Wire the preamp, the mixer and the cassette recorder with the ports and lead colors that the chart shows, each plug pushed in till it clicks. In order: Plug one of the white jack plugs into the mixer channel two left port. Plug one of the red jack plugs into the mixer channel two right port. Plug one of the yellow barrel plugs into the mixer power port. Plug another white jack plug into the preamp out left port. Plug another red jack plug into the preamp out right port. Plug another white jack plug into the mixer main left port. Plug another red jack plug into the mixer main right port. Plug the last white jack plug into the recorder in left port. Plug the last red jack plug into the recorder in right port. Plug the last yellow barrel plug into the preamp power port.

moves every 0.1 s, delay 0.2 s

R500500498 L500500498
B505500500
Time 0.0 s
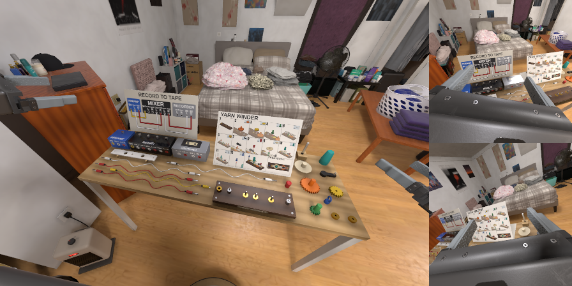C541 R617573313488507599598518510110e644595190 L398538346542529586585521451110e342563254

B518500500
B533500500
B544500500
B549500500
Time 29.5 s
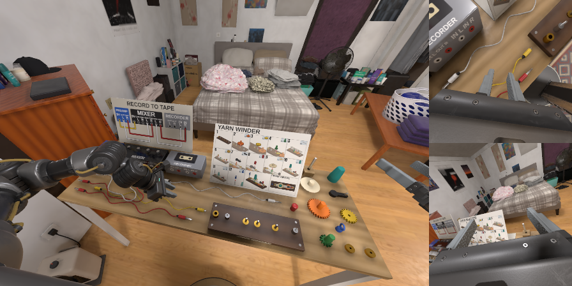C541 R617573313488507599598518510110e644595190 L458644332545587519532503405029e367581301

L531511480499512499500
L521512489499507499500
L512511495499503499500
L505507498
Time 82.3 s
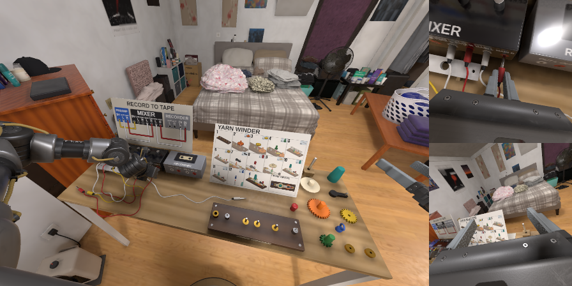C541 R617573313488507599598518510110e644595189 L421656367499587549597512479013e373559312

L501500505
L501499506
L501499507
L501499507
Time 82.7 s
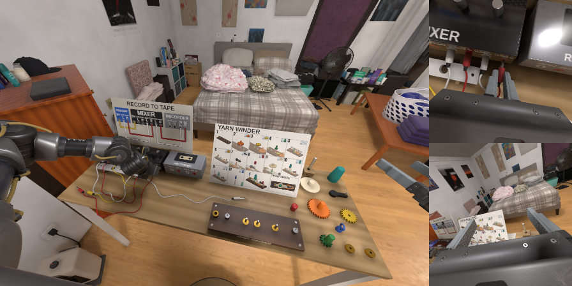C541 R617573313488507599598518510110e644595190 L422656369499588548597512479013e374559313

L501500507
L502500508
L502500509e506498506
L502500511
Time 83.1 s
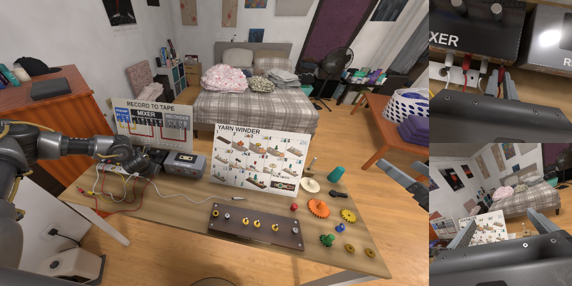C541 R617573313488507599598518510110e644595190 L422656371499588548597512479013e376559315

L502500511
L502500510
hold
L501500508
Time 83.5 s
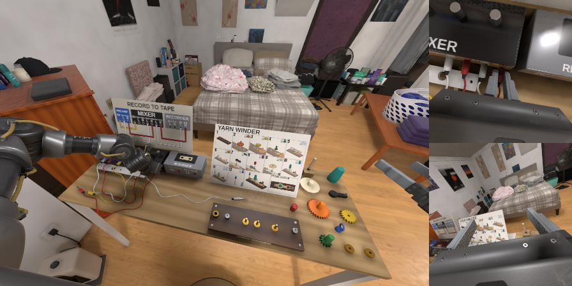C541 R617573313488507599598518510110e644596190 L423657373499588548597512479013e377559315

hold
hold
L500500503
L499500500502500500514
L500500499502500500510
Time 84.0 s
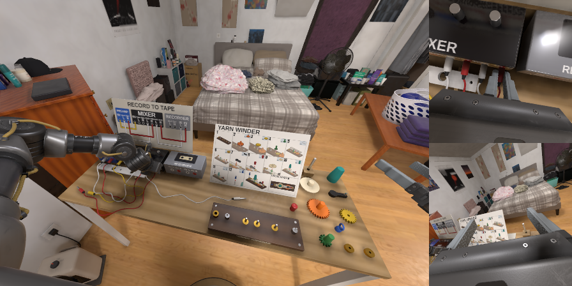C541 R617573313488507599598518510110e644596190 L423656374499588548597512479013e377559316

L500500499
hold
hold
R499500499e505493501 L499500499
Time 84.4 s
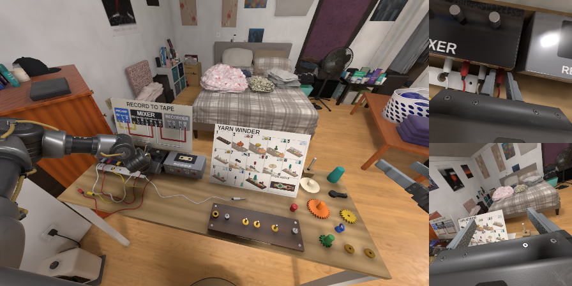C541 R617573313488507599598518510110e644596189 L423656373499587549597513479023e377559315

Re503500504 L500500499
R500500499
hold
hold
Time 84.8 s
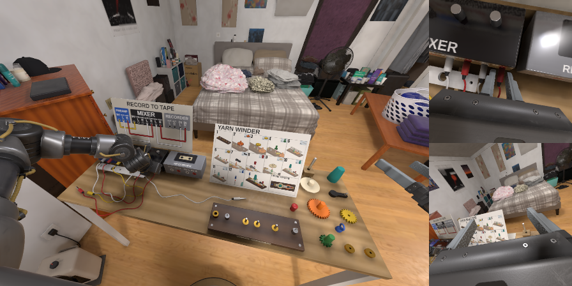C541 R617573313488507599598518510110e644595189 L423656373499587549597513479023e377559315

L500494497
L501487493
L507478487500504500500
L517473481499508499500
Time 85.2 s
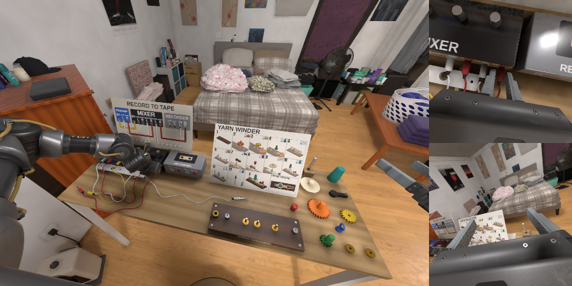C541 R617573313488507599598518510110e644596190 L423653372499587549597513479023e376557314

L532477479499513499500e505485505
L543486479498517499500
L547494482498519500500
L546499484498519500500
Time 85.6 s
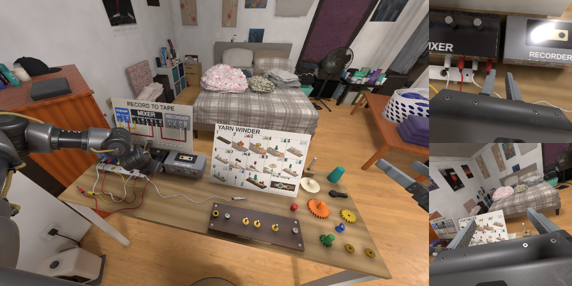C541 R617573313488507599598518510110e644596190 L435644364509588547592511462023e377552315

L544501485498519499500
L541500485498519498500e518500513
L539500485498519499500
R500500498 L539500486498519499500
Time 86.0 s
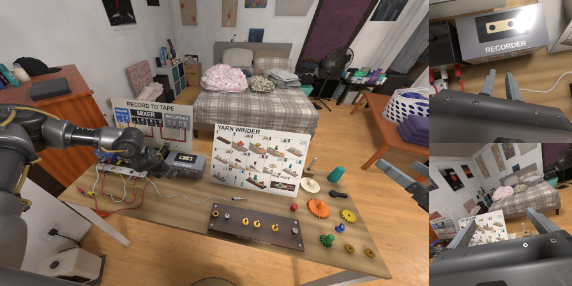C541 R617573313488507599598518510110e644596190 L454644358522589541578509438023e384552320

L539500486498519499500
L538500486499520499500
L537500486499520498500
L537500485498519498500
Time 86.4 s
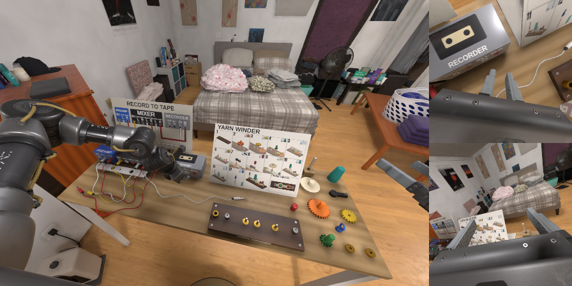C541 R617573313488507599598518510110e644595190 L468644353531590532561507421023e390552324

L537500485498519499500e527501513
L539500485498519499500e531499513
L541500484498519499500
L541500483498519499500
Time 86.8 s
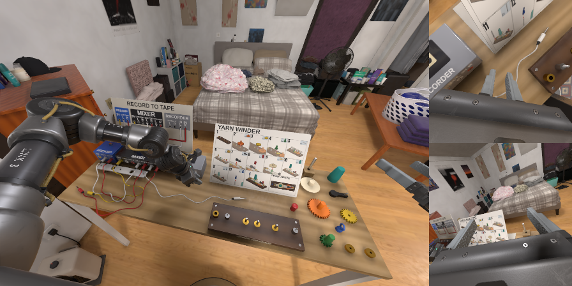C541 R617573313488507599598518510110e644596190 L484644347540590519536504407023e399553328

L545501483499519499500
L546502483499518499500
L544507484498516499500
L536511487499512499500
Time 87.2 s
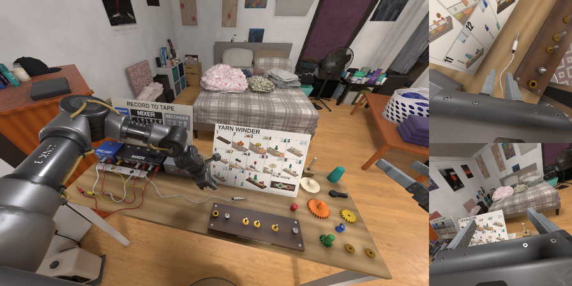C541 R617573313488507599598518510110e644596190 L503644341545589505509502400023e414553333

L524513491499507499500
L512511496500503499500
L504507498
L501503499
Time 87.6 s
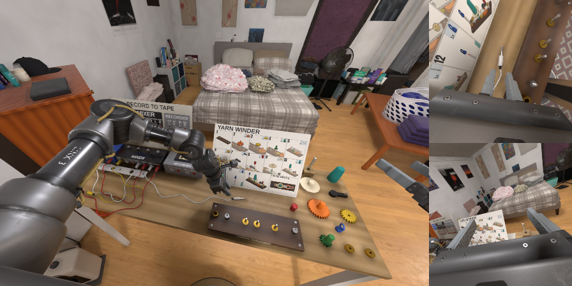C541 R617573313488507599598518510110e644596190 L516649336545589497494500400023e428558335

hold
hold
hold
hold
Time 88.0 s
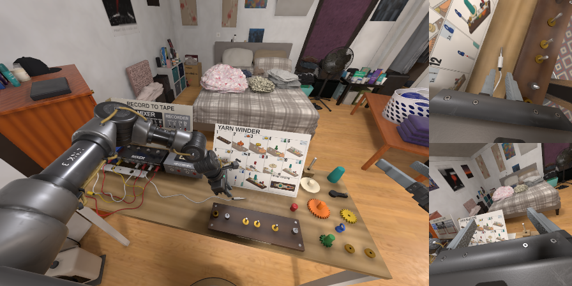C541 R617573313488507599598518510110e644596190 L517650336546589497493500400023e429559335

L503505499e509501501
L507511499e512504500
L513518499e518513500
L516523500e521518499
L514525498e518523498
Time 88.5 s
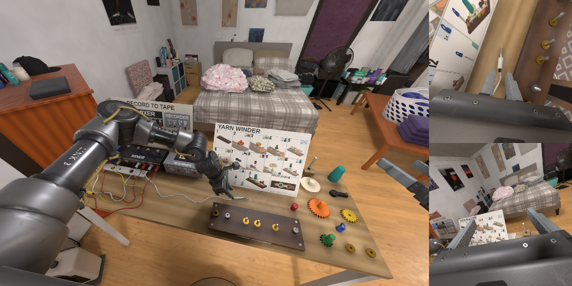C541 R617573313488507599598518510110e644596189 L519653337546589497493500400023e434561335

L511518499
L506514498
L504509498
hold
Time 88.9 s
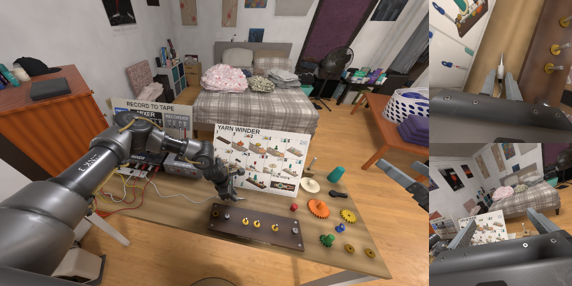C541 R617573313488507599598518510110e644596189 L524661336546589497493500400023e438567335

hold
hold
L499500500500500501477
hold
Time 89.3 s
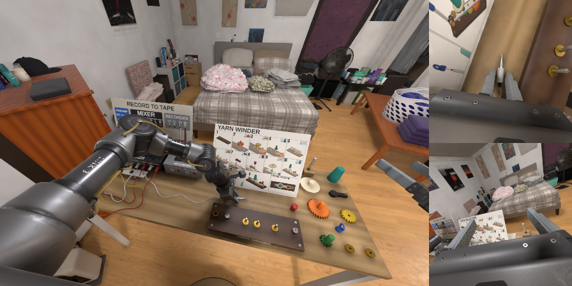C541 R617573313488507599598518510110e644596189 L525663336546589497493500400023e440569334

L500501499
hold
hold
hold
